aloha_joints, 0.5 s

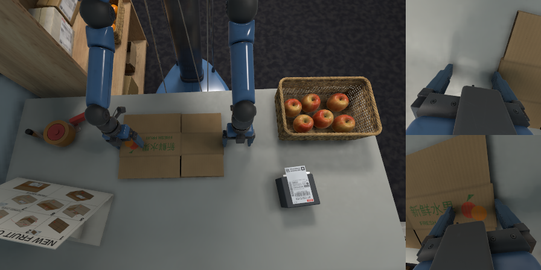R joints 6 17 55 12 -62 -10, 555 -229 24, 21 16 -96, -1 -99 -16, 94. L joints 1 17 53 0 -58 -1, 559 223 16, 21 0 -98, 0 -100 0, 93. Torso joints 824. Base. Camera 792 99 879, -30 -2 -95, 3 100 -3
[0.018, 0.305, 0.930, 0.008, -1.021, -0.023, 0.99, 0.113, 0.293, 0.968, 0.207, -1.074, -0.170, 1.00, 0.824, 0.000, 0.000, 0.000]

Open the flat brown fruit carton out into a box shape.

[0.015, 0.305, 0.931, 0.011, -1.029, -0.021, 1.00, 0.102, 0.243, 1.173, 0.201, -1.230, -0.127, 1.00, 0.824, 0.000, 0.000, 0.000]
